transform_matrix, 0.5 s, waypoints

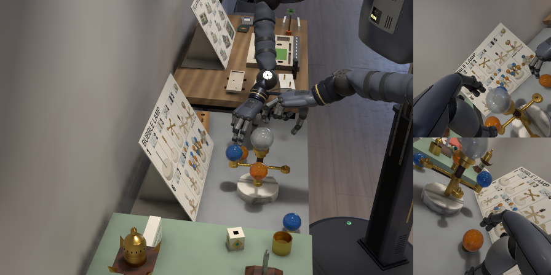R 490 -113 869, 23 21 -95, 79 53 30, 84, tips 15 -3 125, 24 96 125, 6 96 126, -10 40 66, -21 39 59. L 494 112 1061, 30 -9 -95, -75 59 -29, 66, tips 15 -6 124, 24 -87 125, 6 -87 125, -10 -40 66, -21 -39 60. Camera 1175 1264 1864, -31 -78 -54, -93 36 2
right matrix: -0.566 0.793 0.225 0.490 0.823 0.528 0.210 -0.113 0.047 0.304 -0.951 0.869; gripper: 0.084; thumb: 0.015 -0.003 0.125; index: 0.024 0.096 0.125; middle: 0.006 0.096 0.126; ring: -0.010 0.040 0.066; little: -0.021 0.039 0.059
left matrix: -0.588 -0.753 0.295 0.494 -0.802 0.590 -0.094 0.112 -0.103 -0.292 -0.951 1.061; gripper: 0.066; thumb: 0.015 -0.006 0.124; index: 0.024 -0.087 0.125; middle: 0.006 -0.087 0.125; ring: -0.010 -0.040 0.066; little: -0.021 -0.039 0.060

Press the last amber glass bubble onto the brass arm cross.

right matrix: -0.566 0.793 0.226 0.490 0.823 0.528 0.210 -0.113 0.047 0.304 -0.951 0.869
left matrix: -0.351 -0.897 0.268 0.497 -0.935 0.319 -0.156 0.231 0.055 -0.305 -0.951 0.993; index: 0.025 -0.087 0.126; ring: -0.010 -0.041 0.065
